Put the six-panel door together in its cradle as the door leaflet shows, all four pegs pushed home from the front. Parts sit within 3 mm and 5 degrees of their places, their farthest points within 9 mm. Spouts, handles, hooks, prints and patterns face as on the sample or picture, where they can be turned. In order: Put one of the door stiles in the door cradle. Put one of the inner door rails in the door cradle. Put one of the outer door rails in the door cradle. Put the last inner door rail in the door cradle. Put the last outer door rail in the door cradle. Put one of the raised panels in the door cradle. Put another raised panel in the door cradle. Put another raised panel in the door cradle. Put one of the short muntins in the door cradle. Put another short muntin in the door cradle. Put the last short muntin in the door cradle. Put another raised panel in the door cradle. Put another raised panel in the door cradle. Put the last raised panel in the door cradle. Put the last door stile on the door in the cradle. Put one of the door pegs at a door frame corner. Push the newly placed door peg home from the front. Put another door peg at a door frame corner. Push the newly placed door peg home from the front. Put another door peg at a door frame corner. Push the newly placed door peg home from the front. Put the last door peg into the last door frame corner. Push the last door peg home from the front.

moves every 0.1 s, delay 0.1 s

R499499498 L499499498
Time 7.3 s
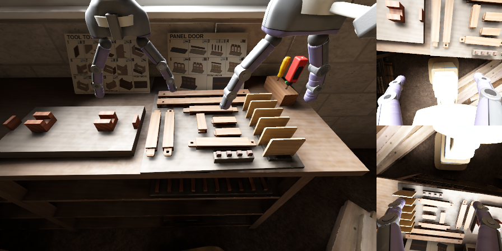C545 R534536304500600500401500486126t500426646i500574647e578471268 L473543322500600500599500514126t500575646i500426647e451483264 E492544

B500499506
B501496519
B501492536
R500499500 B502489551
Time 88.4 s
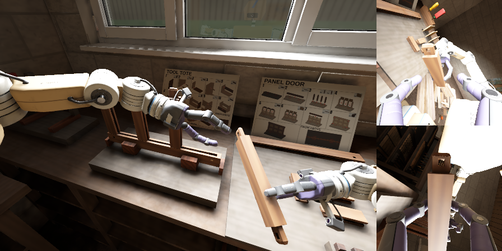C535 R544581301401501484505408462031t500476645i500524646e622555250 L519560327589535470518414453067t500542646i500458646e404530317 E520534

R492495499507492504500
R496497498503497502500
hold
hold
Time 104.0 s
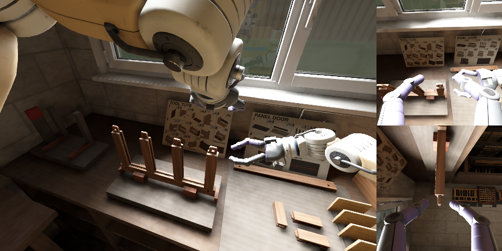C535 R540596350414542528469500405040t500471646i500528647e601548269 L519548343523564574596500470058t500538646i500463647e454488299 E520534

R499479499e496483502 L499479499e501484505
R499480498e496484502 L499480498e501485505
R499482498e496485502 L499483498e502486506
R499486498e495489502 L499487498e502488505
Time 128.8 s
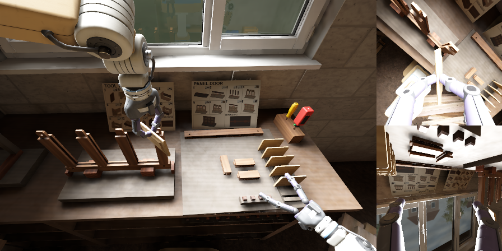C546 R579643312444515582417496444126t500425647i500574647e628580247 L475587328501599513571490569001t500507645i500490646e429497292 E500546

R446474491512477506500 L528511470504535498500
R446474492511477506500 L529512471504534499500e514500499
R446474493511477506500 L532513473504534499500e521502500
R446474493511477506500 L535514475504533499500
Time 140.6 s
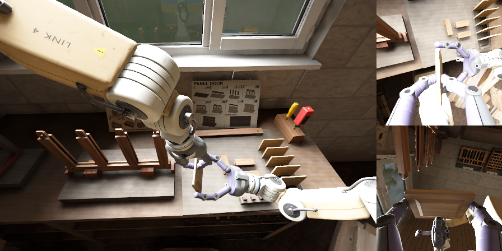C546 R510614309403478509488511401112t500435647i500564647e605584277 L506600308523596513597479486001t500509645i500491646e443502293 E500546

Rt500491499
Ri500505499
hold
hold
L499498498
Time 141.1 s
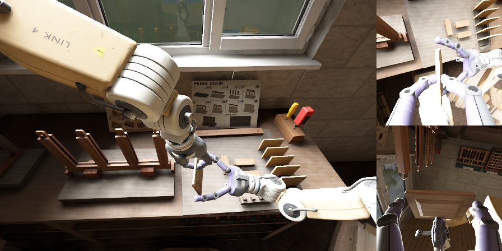C546 R510614309403478509488511401126t500425646i500574647e605584277 L506600308523596513597479486001t500509645i500491646e443502293 E500546

hold
R500499498
R505500498
R512502498500500501500
R525505497500501500500
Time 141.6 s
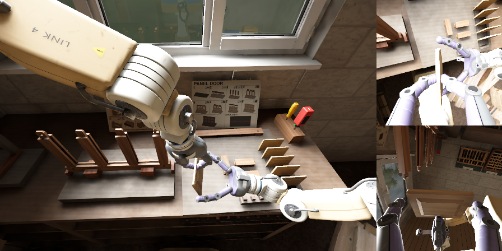C546 R512614309403478509488511401126t500425646i500574647e605584277 L506600308523596513597479486001t500509645i500491646e443502293 E500546

R537508496499503499500 L498498499
R547514498495510497500 L495496501500497500500
R553518500491518494500 L491494503499492500500
R555520501490523493500e529492472 L483490506498484501500
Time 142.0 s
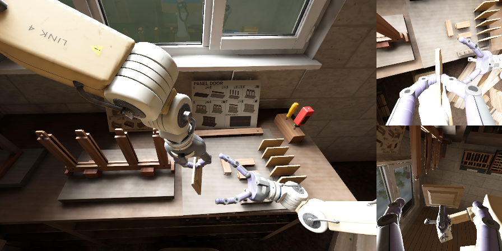C546 R530620309404482521478507403126t500425646i500574647e613584269 L505599309523596514597479489001t500509645i500491646e442501293 E500546

R554521502490524493500 L475485510497476501500
R554521503489524493500 L468482514496470501500
R554520503489525492500 L465480516495467502500
R553520503489524492500 L465480516495467502500
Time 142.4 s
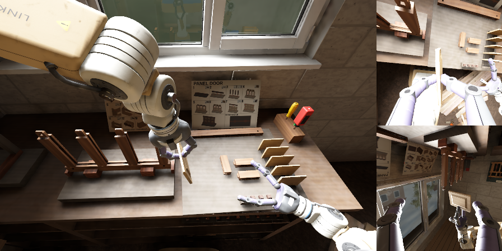C546 R555630312416498555445496416126t500425646i500574647e625579257 L493593314516597516594480527001t500509645i500491646e435498293 E500546

R555521504489524492500 L465480516495466502500
R553520504489524493500 L466481515494466502500e490492495
R554521504489525493500 L465480517494465502500
R552521504489524492500e505495493 L465480516495467503500
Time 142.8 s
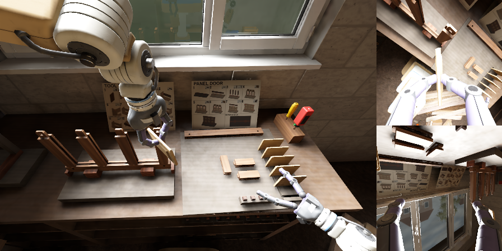C546 R580640314442518579419492442126t500425646i500574647e631576248 L478585322506599513569487572001t500509645i500491646e428495291 E500546

R553521505489525492500e504495496 L464480517495466503500
R551520505489524492500 L465480516495466502500
R549520505489523492500 L466481518496468502500
R540519504492519494500 L470485526496472502500
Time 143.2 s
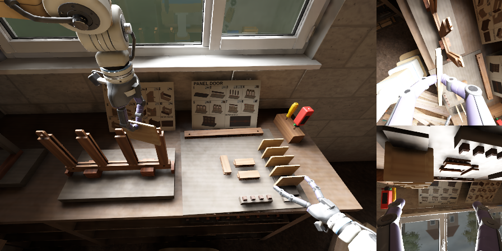C546 R604650317476537590403496476126t500425646i500574647e633573245 L463576330498600505524495597001t500509645i500491646e424493289 E500546

R529519503494514496500 L476490535497477502500
R515517502496508497500 L486498536498488502500
R505513501 L494504533500497501500
R499507499 L498509521
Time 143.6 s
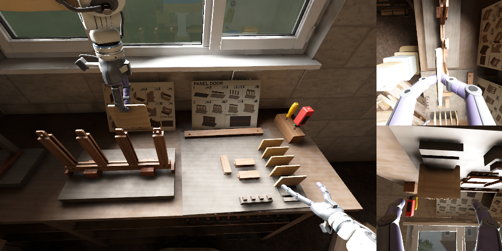C546 R616658318494545589400500493126t500425646i500574647e632575244 L454573342495600499496500600001t500509645i500491646e433497292 E500546

R498501498500501500500 L498512507
R498498498 L498508499
hold
hold
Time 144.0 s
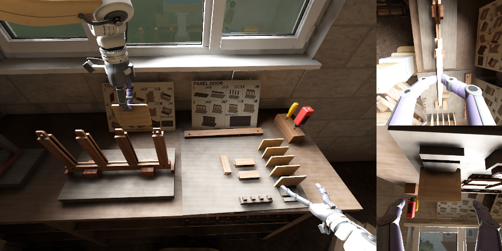C546 R616660318495545589400500494126t500425646i500574647e631577244 L454578348495600500497500600001t500509645i500491646e438502295 E500546

hold
hold
hold
L498500497
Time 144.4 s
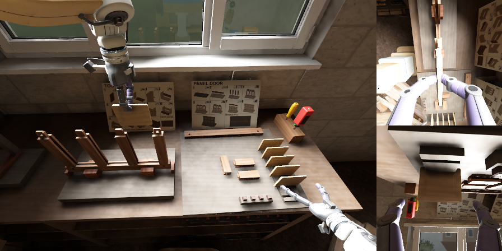C546 R616660318495545589400500494126t500425646i500574647e630577244 L454578348495600500497500600001t500509645i500491646e438502295 E500546

hold
hold
L498499498
hold
hold
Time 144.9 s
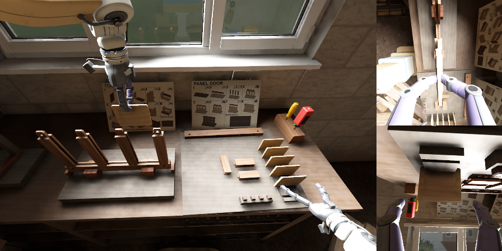C546 R616660318495545589400500494126t500425646i500574647e631577244 L454578348495600500497500600001t500509645i500491646e437502295 E500546

R498501503 L499504498498500500500
R498505507 L499509498496500500500
R498510513 L500512499
R498514517 L499513499499500500500
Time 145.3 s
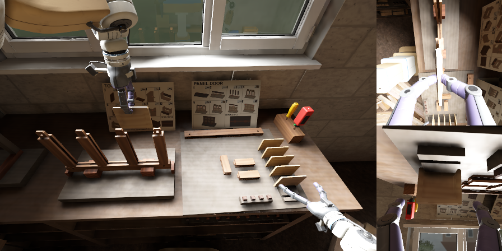C546 R616662321495545589400500494126t500425646i500574647e629578245 L454581349495600497497503600001t500509645i500491646e440505296 E500546

R498513517 L498515498
R498511514 L498516497
R498507510 L498515497
R498505507 L499511497
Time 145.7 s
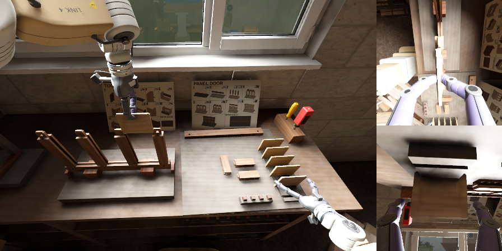C546 R615669328494545589400500494126t500425646i500574647e624585248 L454588349495600496497504600001t500509645i500491646e439508297 E500546

R499502503 L499507498
L499504498
hold
R499498499 L498499497
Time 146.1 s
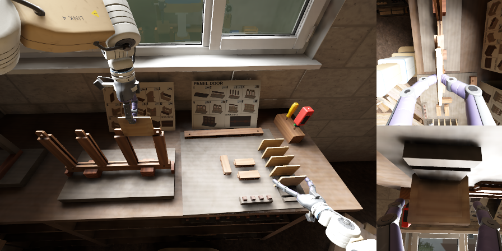C546 R615670329495545589400500494126t500425646i500574647e622586249 L454591349495600496497504600001t500509645i500491646e438510298 E500546

hold
hold
Rt500506500i500494500 L499505498t500474484i500541470
Rt500513500i500488500 L499512498t500479489i500534478
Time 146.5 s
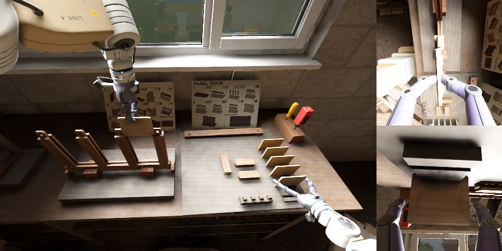C546 R615670329495545589400500494126t500425646i500574647e622586250 L454591348495600496497504600001t500509645i500491646e437510298 E500546

L498523498t500484492i500528484
Rt500501501i500498501 L498532498t500486494i500524487
Rt500503502i500494502 L498538498t500488494i500521489
Rt500508502i500487503 L498540498502500500500t500489495i500519490
